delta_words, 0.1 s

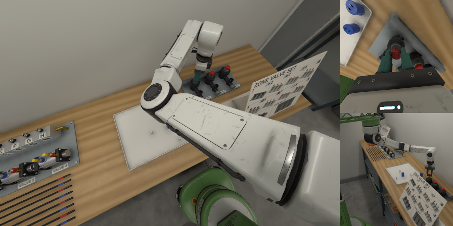R 152 509 428, 0 100 0, 24 0 97, 27. Base. Head -28 68. Camera 629, 0 93 37, 100 0 0

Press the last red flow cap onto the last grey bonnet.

R left 1 near 1 tipaway 0 close 26 B500500500 E500499
